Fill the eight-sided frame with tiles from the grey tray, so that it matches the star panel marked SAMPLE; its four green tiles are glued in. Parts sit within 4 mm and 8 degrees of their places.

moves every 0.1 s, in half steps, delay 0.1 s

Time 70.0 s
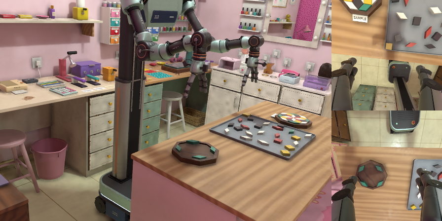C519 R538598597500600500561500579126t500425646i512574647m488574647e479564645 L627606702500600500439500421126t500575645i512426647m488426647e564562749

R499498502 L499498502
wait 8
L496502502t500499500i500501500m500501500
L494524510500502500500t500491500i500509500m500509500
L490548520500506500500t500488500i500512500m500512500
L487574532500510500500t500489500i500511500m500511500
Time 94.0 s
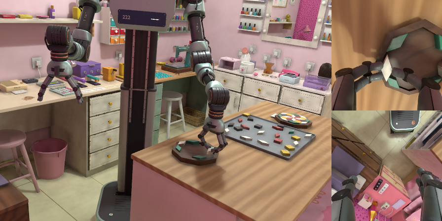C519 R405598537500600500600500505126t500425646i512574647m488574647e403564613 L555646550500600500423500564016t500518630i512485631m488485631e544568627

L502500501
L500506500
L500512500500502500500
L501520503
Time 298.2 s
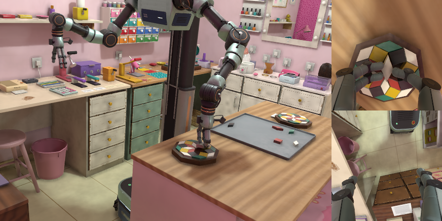C519 R354598691500600500562500421126t500425646i512574647m488574647e415564736 L549647562500600500512500401016t500519630i512486631m488486631e581540618

hold
L501500503498502499500
L498506503500504500500
L498512503
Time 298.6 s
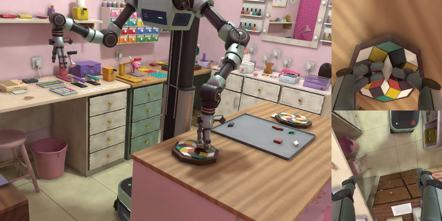C519 R355598691500600500562500421126t500425646i512574647m488574647e415564736 L549647563500600500511500401016t500519630i512486631m488486631e581541618

L501516503t500490495i500507497m500507497
L503510502498502499500
L505504503
hold
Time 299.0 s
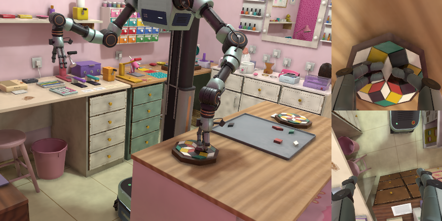C519 R355598691500600500562500421126t500425646i512574647m488574647e415564736 L549650562500600500509500400016t500519630i512486631m488486631e579544619

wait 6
L501498503t500495497i500504498m500504498
Lt500501500i500501500m500501500
Lt500502500i500498500m500498500
L501494503t500503500i500497500m500497500
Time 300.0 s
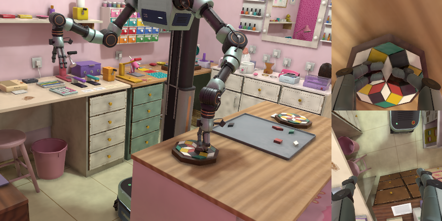C519 R355598691500600500562500421126t500425646i512574647m488574647e415564736 L549651563500600500509500400016t500519630i512486632m488486631e579544619

L506472501500498500500t500505500i500493500m500494500
L518450502500492500500t500505500i500492500m500492500
L544456501500480500500t500503499i500494499
L570476501499468502500
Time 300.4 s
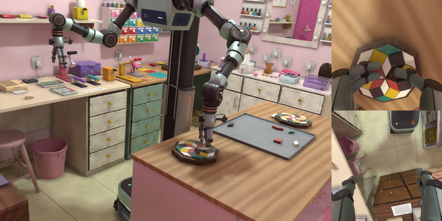C519 R355598691500600500562500421126t500425646i512574647m488574647e415564736 L552644562500600500513500401028t500524630i512479632m488479631e583538617

L584490498499462502500
L585496499500462500500
L588496498500460500500
L587498500500460500500t500499500
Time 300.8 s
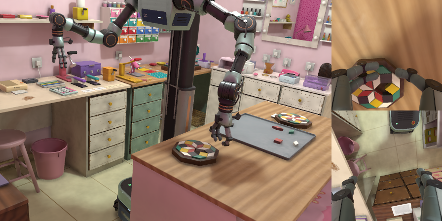C519 R355598691500600500562500421126t500425646i512574647m488574647e415564736 L569643562500600500540500408031t500525629i512477631m488477631e587526614

L588496498500462500500
L583498500500464500500
L573498500500468500500
L557498503500474500500
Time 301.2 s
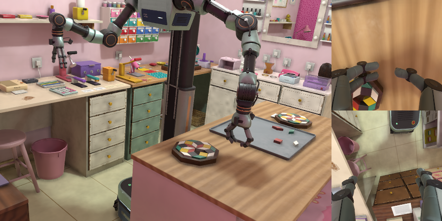C519 R355598691500600500561500421126t500425646i512574647m488574647e415564736 L587643561500600500564500423030t500524629i512477631m488477631e588524614

L532496501500484500500
hold
hold
hold
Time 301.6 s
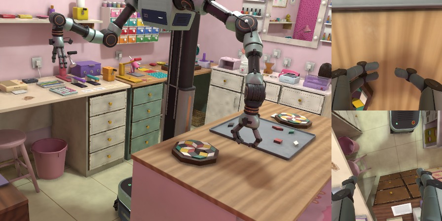C519 R355598691500600500561500421126t500425646i512574647m488574647e415564736 L593643561500600500571500430030t500524629i512477631m488477631e589526615

B499501504
B494505516
B488511533
B481516549
